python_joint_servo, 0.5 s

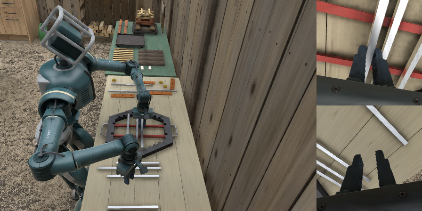R joints 94 88 -91 110 -88 93 -124, 365 -444 141, 0 1 -100, -56 -83 0, 22. L joints 78 17 -90 96 79 -87 -11, 422 8 47, 0 -1 -100, -100 -1 0, 12. Torso joints 377. Base. Camera 391 -1133 1037, 8 80 -59, 100 -5 7
right.servo_j([1.647, 1.538, -1.594, 1.919, -1.542, 1.620, -2.169])
right.gripper.move(0.022)
left.servo_j([1.366, 0.300, -1.571, 1.674, 1.374, -1.518, -0.186])
left.gripper.move(0.012)
torso.move(0.377)
base.move(0.000, 0.000, 0.000)

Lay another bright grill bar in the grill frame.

right.servo_j([1.647, 1.539, -1.594, 1.920, -1.542, 1.620, -2.169])
left.servo_j([1.335, 0.296, -1.591, 1.656, 1.340, -1.490, -0.194])
left.gripper.move(0.000)
